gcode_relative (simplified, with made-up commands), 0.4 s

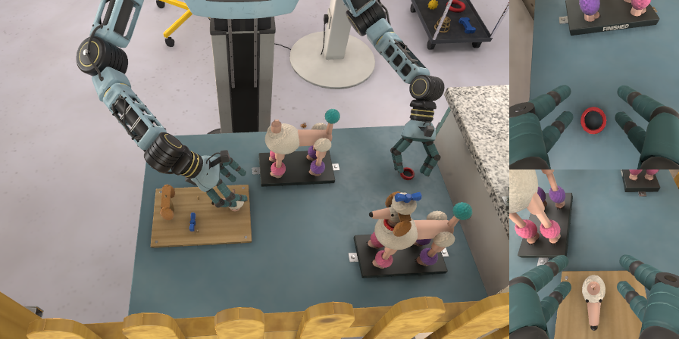R 520 -29 107, -1 70 -72, 100 1 0, 59, tips 19 -37 131, 19 38 131, -19 37 131, -19 -38 131. L 439 457 48, 68 -13 -72, -18 -98 1, 54, tips 19 35 131, 19 -35 131, -19 -35 131, -19 35 131. Base. Camera 1073 -6 981, -57 2 -82, 4 100 0

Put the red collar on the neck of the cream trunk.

T1 G91 G1 X0.0 Y0.0 Z0.0 A0.0 B0.0 C0.0 S59.3
T2 G91 G1 X-0.7 Y0.0 Z-10.6 A0.0 B0.0 C0.0 S54.1
